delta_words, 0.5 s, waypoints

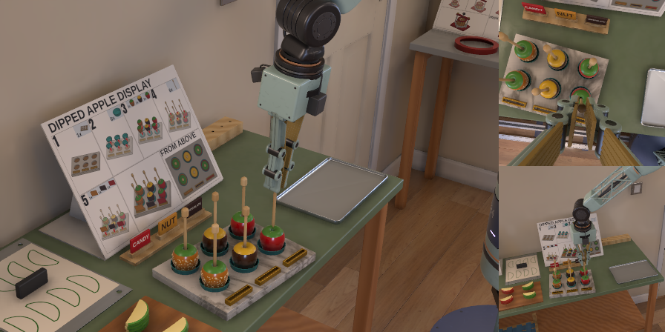R 77 733 1341, -11 99 8, 55 0 83, 12. Base. Camera 918, 1 47 88, 100 -3 0

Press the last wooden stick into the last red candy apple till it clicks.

R down 14 away 1 close 12 B500500500
